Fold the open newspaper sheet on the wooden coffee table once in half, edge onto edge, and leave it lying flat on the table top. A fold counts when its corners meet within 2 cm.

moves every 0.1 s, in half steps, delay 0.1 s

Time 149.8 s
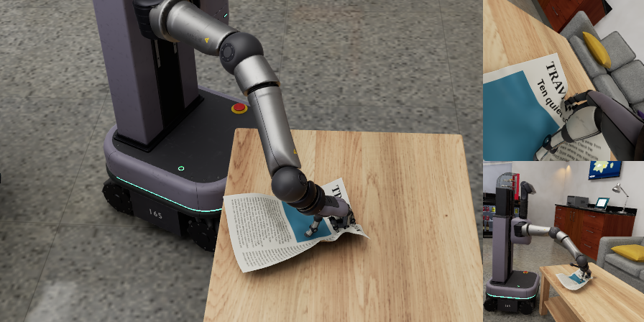C542 R531819545502600501595498531063t514487601i513587604m505537562r492534556e486739595

Ri500493502
Rt499503501
Rt499503501i500494501
Rt499503501
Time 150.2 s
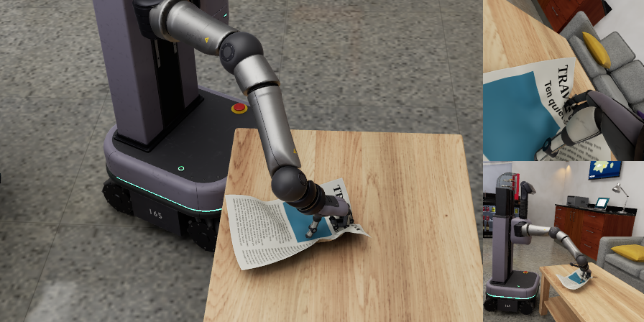C542 R531819545502600501595498531059t513488602i513583605m505537562r492534556e486739595

Ri500495501
Rt500503501
Ri500496501
Rt500503500i500495501
hold
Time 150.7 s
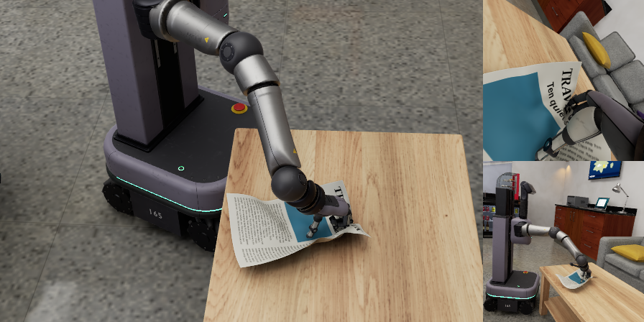C542 R531819545502600501595498531057t512490603i513581606m505537562r492534556e486739595

Rt500502500
Rt502499499
Rt501496499
Rt500495498
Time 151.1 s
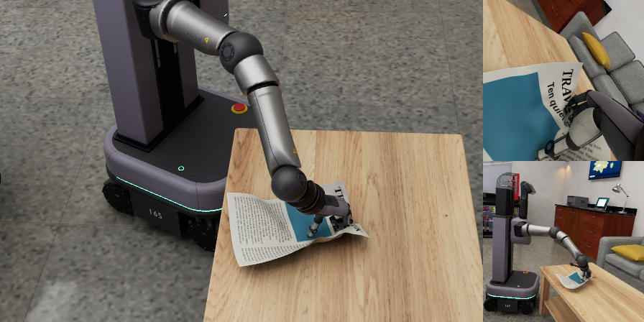C542 R531819545502600501595498531057t513490602i513580606m505537562r492534556e486739595

Rt500497499
Rt501501501i500497500
Ri500498500
Rt501502502
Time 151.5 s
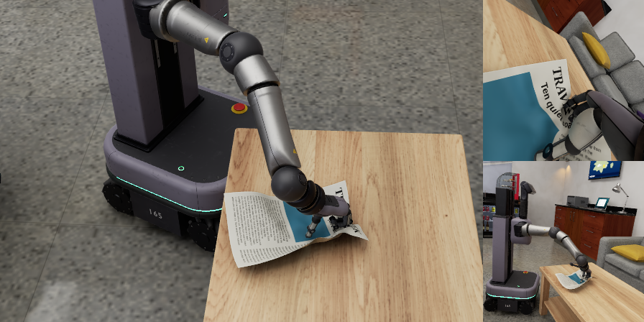C542 R531819545502600501595498531058t514488602i513580606m505537562r492534556e486739595

hold
Rt499502501
Rt499502501
Rt499503501
